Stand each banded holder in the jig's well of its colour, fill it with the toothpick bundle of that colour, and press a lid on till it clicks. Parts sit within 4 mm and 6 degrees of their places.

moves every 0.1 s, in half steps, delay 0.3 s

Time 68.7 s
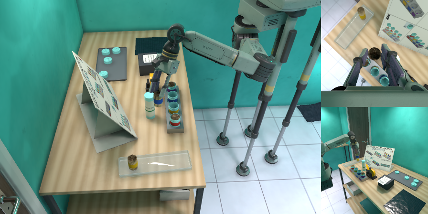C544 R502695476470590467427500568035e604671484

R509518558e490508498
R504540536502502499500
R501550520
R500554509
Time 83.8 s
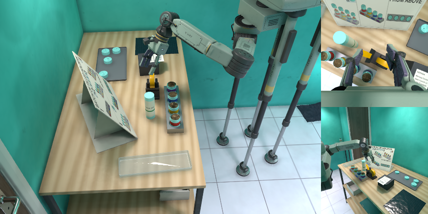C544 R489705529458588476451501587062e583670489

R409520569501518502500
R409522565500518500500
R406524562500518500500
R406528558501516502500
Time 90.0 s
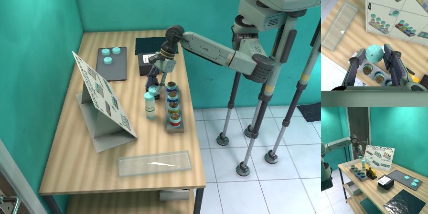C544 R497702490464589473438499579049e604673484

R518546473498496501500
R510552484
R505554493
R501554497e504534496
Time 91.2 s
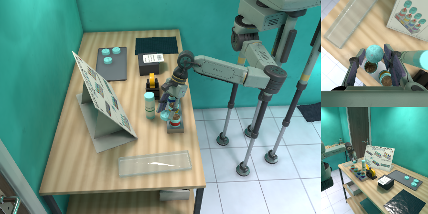C544 R510722471467589468430500571049e618686482

hold
R510500506
R524502513
R542502522
R551504526502500499500
R542512522
R527520514
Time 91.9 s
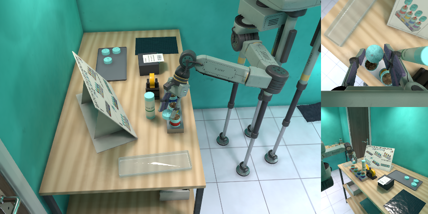C544 R513722473467589468430500571049e620686482

R510526506
R504526503
R500526500
R500526500
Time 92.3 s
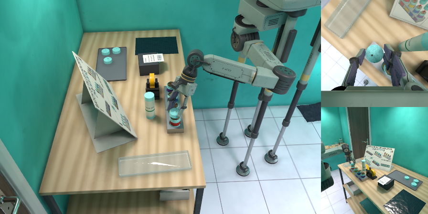C544 R520725477467589468430500571049e628688483

R500524500
R500520500
R500520500
R499524498
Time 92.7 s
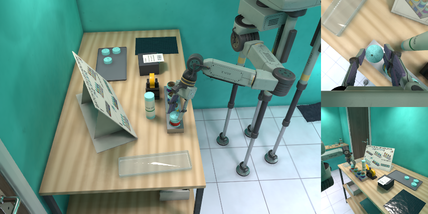C544 R520730477467589469430500571049e628690483

R499526498
hold
hold
R500512500
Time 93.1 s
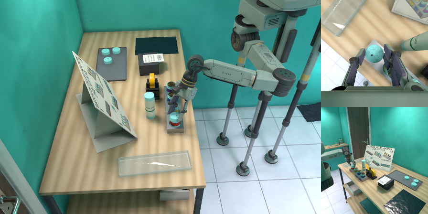C544 R521731477466588468430500571049e629691484

R500502500503500496510
R500500500
hold
R500496500
R499496498
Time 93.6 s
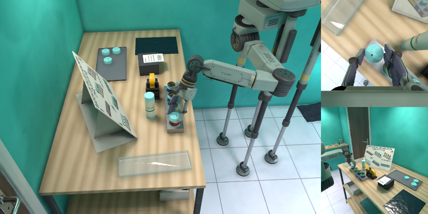C544 R520731477467589468430500571054e629691484

R499486498
R500468500
R499438503
R494412505500500500503
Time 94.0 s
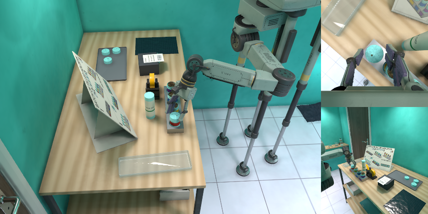C544 R520730477468589469430500571059e629691483

R478400520500504500500
R460410537500508500500
R439442557500512500500
R425470573500516500500
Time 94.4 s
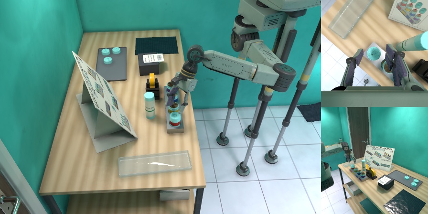C544 R520719478467589468430500571059e627685484

R415490580500518500500
R416498582500518500500
R415502585500518500500
R417504586500518500500e407496515
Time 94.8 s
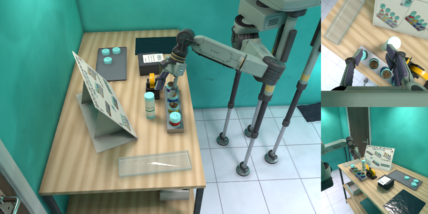C544 R507705490465589472437500578062e614676483

R421506588500518500500e409500518
R425508588501518502500
R427510592499518503500
R429514595499518503500
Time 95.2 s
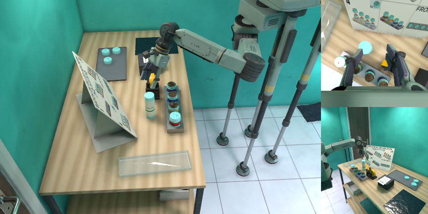C544 R489706507462590477448500585062e594673485

R432516598500518500500
R437520598500518500500
R441520596501518502500
R441522601501518502500
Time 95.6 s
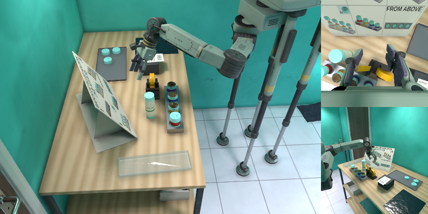C544 R474708526459589481459500591062e576672490

R441522603501518502500
R442524600500518500500
R443522597500518500500
R441524601501518502500
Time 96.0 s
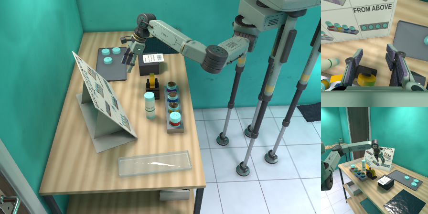C544 R462712543458589486469500595062e560673499

R442522600501518502500
R443524602501518502500
R442522600501518502500
R442522600501518502500
